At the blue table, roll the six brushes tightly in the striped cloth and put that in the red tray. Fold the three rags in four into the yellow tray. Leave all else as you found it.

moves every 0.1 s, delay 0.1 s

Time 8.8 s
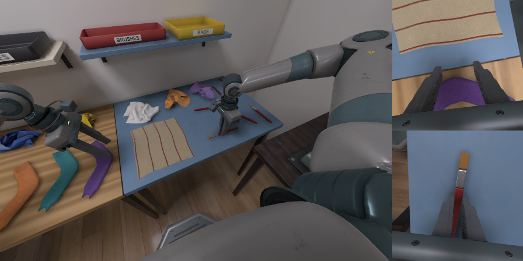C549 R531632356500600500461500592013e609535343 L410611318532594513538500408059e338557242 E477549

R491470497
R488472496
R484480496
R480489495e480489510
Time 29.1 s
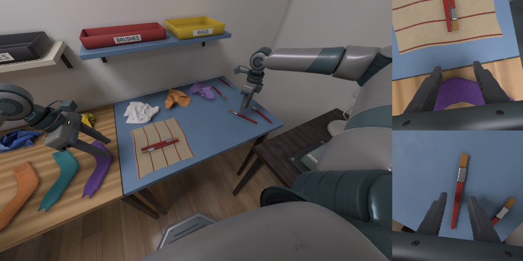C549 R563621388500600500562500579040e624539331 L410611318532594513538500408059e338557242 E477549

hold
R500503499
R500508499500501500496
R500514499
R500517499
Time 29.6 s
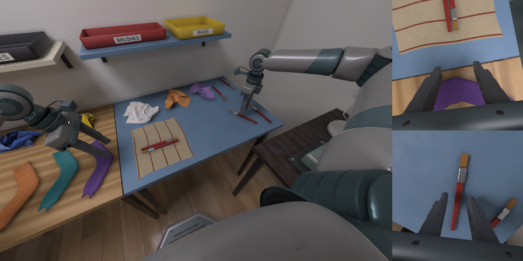C549 R563623388500600500562500578036e624539331 L410611318532594513538500408059e337557242 E477549

R501518499e496502504
R501517499
R501514500
R500511499500500500497
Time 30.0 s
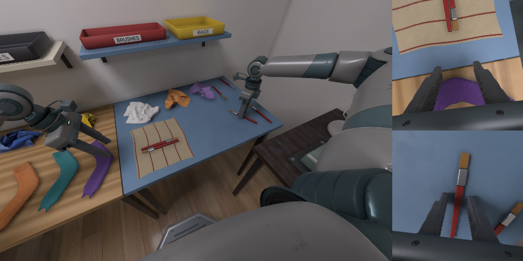C549 R563630388500600500563500578036e623540332 L410611318532594513538500408059e337557242 E477549

R500507499
hold
hold
hold
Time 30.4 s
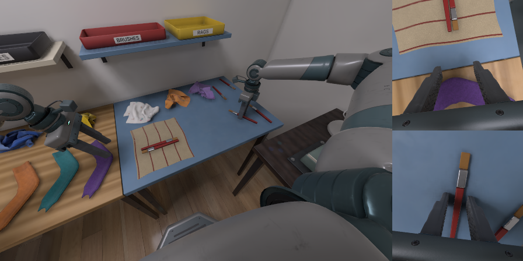C549 R563633388500600500563500578033e623541333 L410611318532594513538500408059e337557242 E477549

hold
hold
R500498499501500500495
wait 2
R500499499500500500495
hold
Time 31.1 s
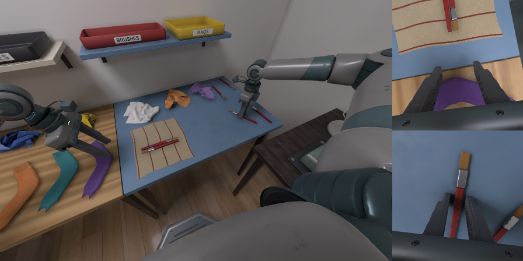C549 R563632388500600500563499578028e623541332 L410611318532594513538500408059e337557242 E477549

R500499499500500500495
hold
R499499499500500500495
hold
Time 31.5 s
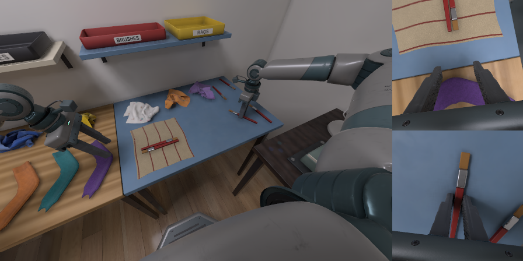C549 R563633388500600500563500578018e623541332 L410611318532594513538500408059e337557242 E477549

R500499499500500500496
hold
R500499499500500500496
R500499499500500500505
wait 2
R498488498
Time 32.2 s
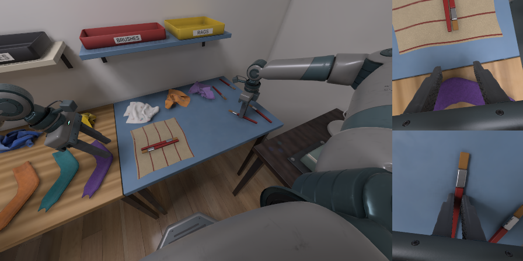C549 R563633388500600500563500578013e623541332 L410611318532594513538500408059e337557242 E477549

R496478497
R493471496
R491473495
R488480494500499500500
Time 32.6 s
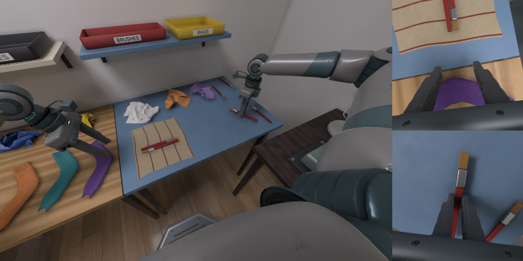C549 R561626387500600500563500578013e623540332 L410611318532594513538500408059e337557242 E477549

R484488493500498500500
R480493490500496500500e490493508
R475494487500494500500e487491510
R471494485500492500500
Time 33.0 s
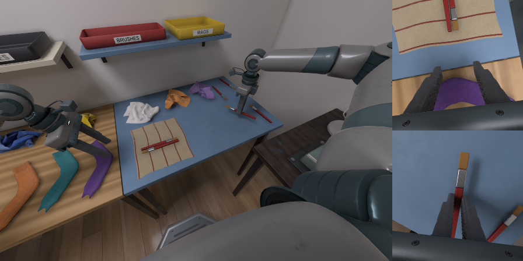C549 R555622384500600500560500580013e622538333 L410611318532594513538500408059e337557242 E477549

R466495483500490500500
R462496481499488500500
R459496479499487500500
R456496477499486501500e472490518
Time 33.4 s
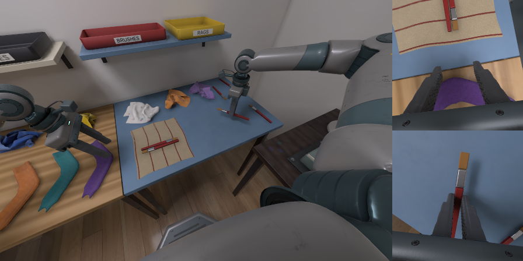C549 R543620378501600500549500587013e616535337 L410611318532594513538500408059e338557242 E477549

R453496477500485501500e468488519
R451496475500483501500
R449496474500483500500
R447497473500482501500
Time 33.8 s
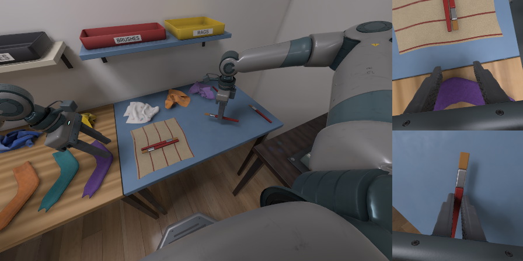C549 R526619370500600500531500595013e605531344 L410611318532594513538500408059e338557242 E477549

R447497473500482501500e454491520
R446498473500482501500e450491519
R446498472500482500500e447491518
R446498472500483500500e446494516
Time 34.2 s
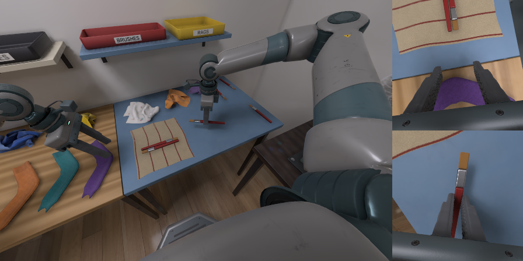C549 R506618361500600500509500600013e589528351 L410611318532594513538500408059e338557242 E477549

R447498473500483501500e446497514
R448498473499484501500e446497511
R450498474499484501500
R452498475500486501500
